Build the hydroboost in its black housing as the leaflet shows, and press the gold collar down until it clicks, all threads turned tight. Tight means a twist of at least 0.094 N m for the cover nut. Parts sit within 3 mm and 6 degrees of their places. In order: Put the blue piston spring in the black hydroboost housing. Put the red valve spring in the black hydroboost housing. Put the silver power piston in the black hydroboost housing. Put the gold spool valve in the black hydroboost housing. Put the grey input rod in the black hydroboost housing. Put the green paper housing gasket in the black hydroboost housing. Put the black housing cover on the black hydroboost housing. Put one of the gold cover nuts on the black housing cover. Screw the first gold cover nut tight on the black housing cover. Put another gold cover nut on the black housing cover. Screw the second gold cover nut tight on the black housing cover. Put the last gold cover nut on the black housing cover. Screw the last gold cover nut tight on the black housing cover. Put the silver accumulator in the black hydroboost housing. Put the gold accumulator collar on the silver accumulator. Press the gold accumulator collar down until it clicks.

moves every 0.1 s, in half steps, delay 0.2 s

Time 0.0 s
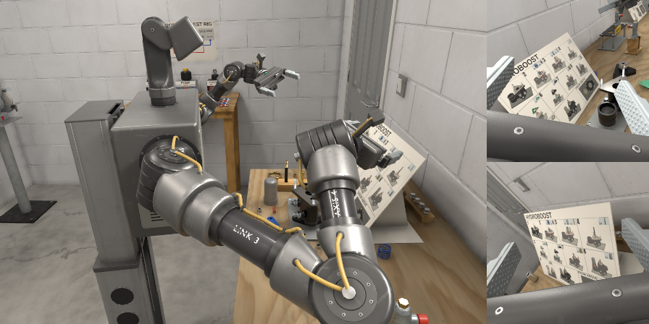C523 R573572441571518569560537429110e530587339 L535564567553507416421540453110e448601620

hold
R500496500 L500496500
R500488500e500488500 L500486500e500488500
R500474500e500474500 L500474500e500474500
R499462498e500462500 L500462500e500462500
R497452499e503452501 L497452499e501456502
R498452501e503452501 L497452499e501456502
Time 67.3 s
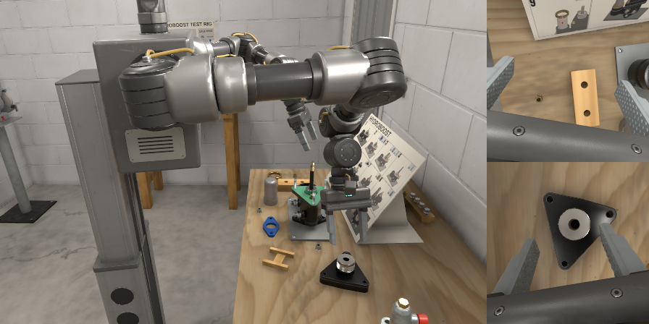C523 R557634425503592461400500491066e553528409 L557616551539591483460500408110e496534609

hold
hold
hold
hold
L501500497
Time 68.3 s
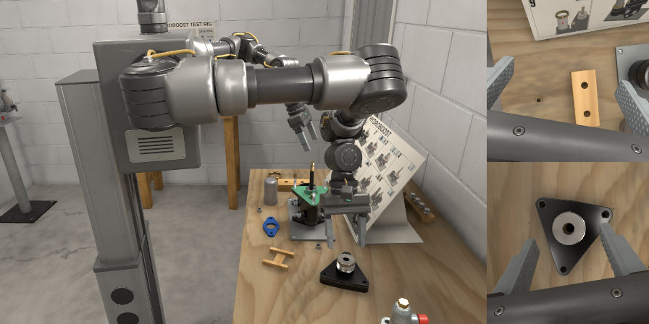C523 R556635425501592461400500497066e553531408 L558617550539591484460500408110e496534609

R500546491
R500540487
R501538484
R499534485e499522503
R500520491e499510503
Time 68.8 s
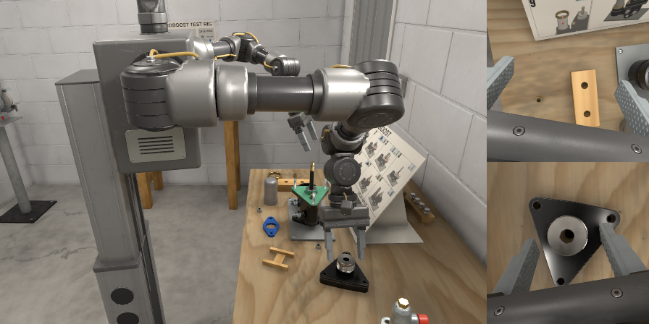C523 R556645423502592461400500495066e553537407 L558617550539591484460500408110e496534609

hold
L500500500
R500500500500500500460
R500500500500500500460
R500500500500500500460
R500498500500500500460
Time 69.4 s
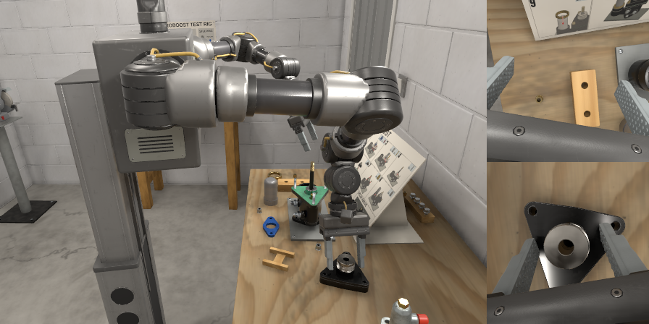C523 R556648421502592461400500495066e553540407 L558617550539591483460500408110e496534609

R500498500500500500460
R500498500500500500490
R500498500500500500490
R500498500500500500490
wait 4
R500478500
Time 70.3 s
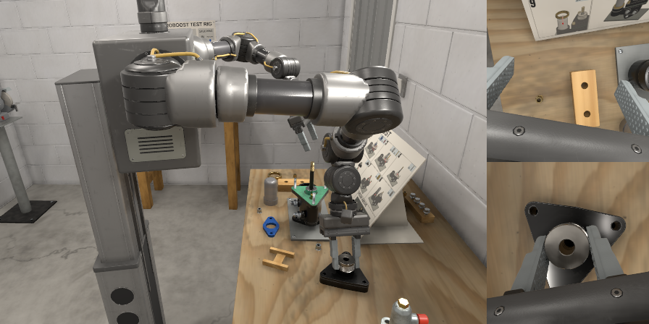C523 R556648421502592461400500495041e553540407 L558617550539591483460500408110e496534609

R498458501500498500500
R502446504499484498500
R500440509499470498500
R498444514500462500500
R500448513500462500500
R501454511497462499500
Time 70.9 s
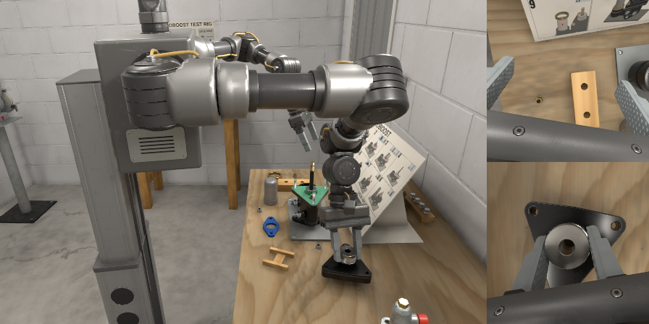C523 R556641422506592462401500484041e554533406 L558617550539591484460500408110e496534609

R501456511499462498500
R499456512500460500500e496460504
R498454510500462500500e495460503
R497454513499462498500e495460503
R497454513500462500500e494460496
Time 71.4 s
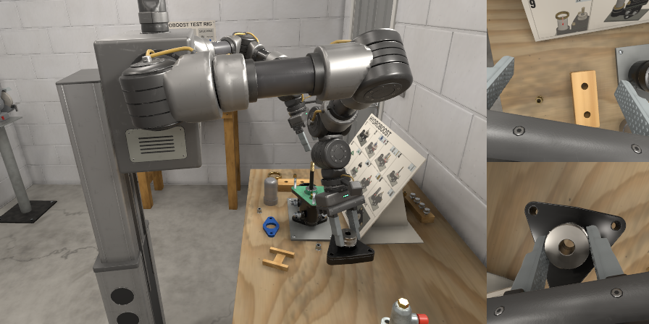C523 R557630425519592467413500450041e553524407 L558617550539591484460500408110e496534609

R497456513500462500500e493460495
R499454512500462500500e493460490
R499454512499462498500e493460490
R497454513499462498500e492462488
R496456513500460500500e491462482
